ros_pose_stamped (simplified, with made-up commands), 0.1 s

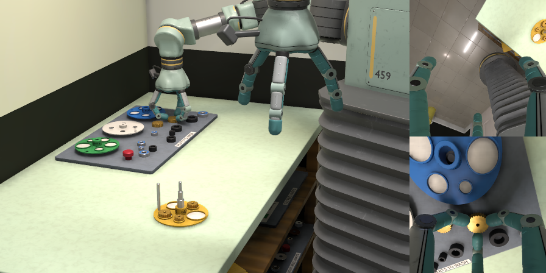R 70 -721 816, -1 0 -100, -83 55 0, 29, tips 0 -23 133, 20 11 133, -20 11 133. L 517 45 1122, 0 0 -100, 0 -100 0, 142, tips 0 82 147, 71 -41 147, -71 -41 147. Base. Camera 1269 656 1430, -65 -68 -34, -72 69 -1
right_pose: {position: {x: 0.0696, y: -0.7213, z: 0.8163}, orientation: {x: 0.473, y: -0.881, z: -0.002, w: 0.002}}
right_gripper: {position: 0.0294}
right_thumb: {thumb_x: 0.0000, thumb_y: -0.0226, thumb_z: 0.1328}
right_index: {index_x: 0.0197, index_y: 0.0114, index_z: 0.1328}
right_middle: {middle_x: -0.0198, middle_y: 0.0112, middle_z: 0.1329}
left_pose: {position: {x: 0.5173, y: 0.0448, z: 1.1216}, orientation: {x: -1.000, y: 0.000, z: 0.001, w: 0.001}}
left_gripper: {position: 0.1421}
left_thumb: {thumb_x: 0.0000, thumb_y: 0.0820, thumb_z: 0.1466}
left_index: {index_x: 0.0711, index_y: -0.0410, index_z: 0.1465}
left_middle: {middle_x: -0.0711, middle_y: -0.0410, middle_z: 0.1465}
base: {forward: 0.0000, left: 0.0000, turn_left: 0.000}

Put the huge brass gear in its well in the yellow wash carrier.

right_pose: {position: {x: 0.0707, y: -0.7205, z: 0.8185}, orientation: {x: 0.473, y: -0.881, z: -0.002, w: 0.002}}
right_gripper: {position: 0.0144}
right_thumb: {thumb_x: 0.0000, thumb_y: -0.0216, thumb_z: 0.1307}
right_index: {index_x: 0.0157, index_y: 0.0095, index_z: 0.1297}
right_middle: {middle_x: -0.0159, middle_y: 0.0092, middle_z: 0.1298}
left_pose: {position: {x: 0.5174, y: 0.0444, z: 1.1215}, orientation: {x: -1.000, y: 0.000, z: 0.001, w: 0.001}}
base: {forward: -0.0001, left: -0.0001, turn_left: 0.001}
